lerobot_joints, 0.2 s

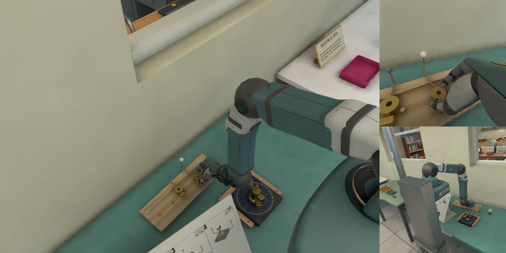R joints 6 99 85 -54 51, 570 -16 28, 41 43 -81, 72 -69 0, 14, tips 15 26 124, 15 66 125, 6 44 71. Torso joints 953. Base. Camera 94 458 1062, 49 -46 -74, -71 -71 -3
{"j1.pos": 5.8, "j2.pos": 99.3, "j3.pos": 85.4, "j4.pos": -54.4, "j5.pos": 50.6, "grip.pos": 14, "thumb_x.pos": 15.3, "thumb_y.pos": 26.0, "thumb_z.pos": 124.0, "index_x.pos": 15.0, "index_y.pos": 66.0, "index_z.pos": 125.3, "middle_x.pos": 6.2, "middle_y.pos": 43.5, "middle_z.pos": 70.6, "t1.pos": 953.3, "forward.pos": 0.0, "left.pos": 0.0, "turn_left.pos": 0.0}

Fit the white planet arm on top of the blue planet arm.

{"j1.pos": 6.3, "j2.pos": 95.3, "j3.pos": 91.4, "j4.pos": -56.4, "j5.pos": 50.5, "grip.pos": 0, "thumb_x.pos": 15.3, "thumb_y.pos": 33.2, "thumb_z.pos": 122.0, "index_x.pos": 16.1, "index_y.pos": 57.7, "index_z.pos": 123.0, "middle_x.pos": 6.2, "middle_y.pos": 43.5, "middle_z.pos": 68.4, "t1.pos": 953.4, "forward.pos": 0.2, "left.pos": 0.0, "turn_left.pos": 0.0}
